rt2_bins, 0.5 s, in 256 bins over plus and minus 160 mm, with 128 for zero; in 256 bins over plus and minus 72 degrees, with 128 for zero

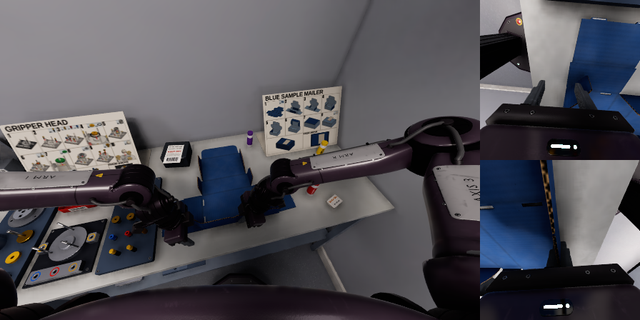R 361 -4 25, -2 38 -92, -97 -22 -7, 3. L 304 171 54, 0 -18 -98, 98 22 -4, 59. Base. Head 0 49. Camera 133 2 627, 66 0 -75, 0 -100 0

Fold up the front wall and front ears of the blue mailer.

0 128 127 128 128 128 128 255 154 77 118 122 120 129 117 128 128 128 128 128
